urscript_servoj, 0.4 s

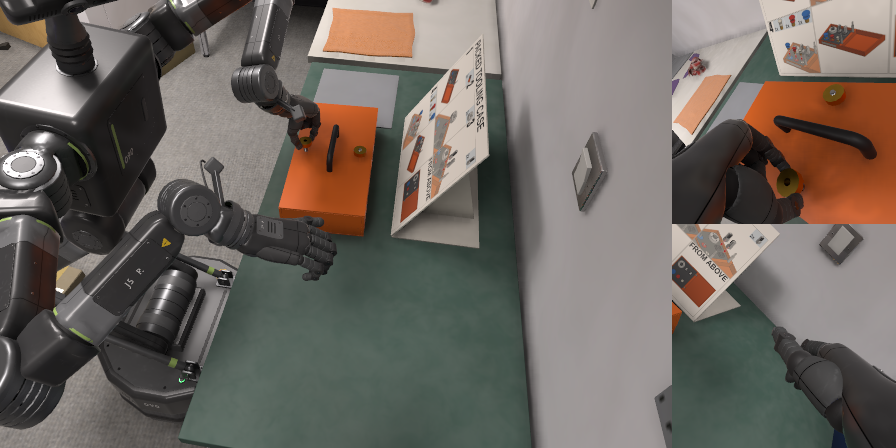R joints 86 68 -60 126 67 -73 43, 477 -235 192, 16 5 -99, 95 26 17, 0, tips 64 96 79, 23 77 104, 5 80 110, -13 75 105, -31 66 89. L joints 126 30 -118 129 82 -97 148, 398 172 104, 0 0 -100, -57 -82 0, 12, tips 16 -29 124, 16 -66 125, 6 -45 62, -10 -43 56, -22 -41 51. Torso joints 212. Base. Camera 620 -692 862, -11 63 -77, 99 17 0
servoj([1.4993, 1.1834, -1.0487, 2.2078, 1.1658, -1.2785, 0.7527]) # right
rq_move(255) # right
set_thumb([0.064, 0.096, 0.079]) # right
set_index([0.023, 0.077, 0.104]) # right
set_middle([0.005, 0.080, 0.110]) # right
set_ring([-0.013, 0.075, 0.105]) # right
set_little([-0.031, 0.066, 0.089]) # right
servoj([2.1949, 0.5322, -2.0519, 2.2562, 1.4378, -1.6953, 2.5892]) # left
rq_move(222) # left
set_thumb([0.016, -0.029, 0.124]) # left
set_index([0.016, -0.066, 0.125]) # left
set_middle([0.006, -0.045, 0.062]) # left
set_ring([-0.010, -0.043, 0.056]) # left
set_little([-0.022, -0.041, 0.051]) # left
set_torso([0.212])
set_base([0.000, 0.000, 0.0000])

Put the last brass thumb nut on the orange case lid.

set_thumb([0.063, 0.096, 0.080]) # right
set_ring([-0.013, 0.075, 0.104]) # right
servoj([2.1839, 0.5291, -2.0584, 2.2576, 1.4253, -1.6911, 2.5985]) # left
rq_move(255) # left
set_thumb([0.017, -0.043, 0.120]) # left
set_index([0.018, -0.052, 0.121]) # left
set_little([-0.021, -0.041, 0.052]) # left
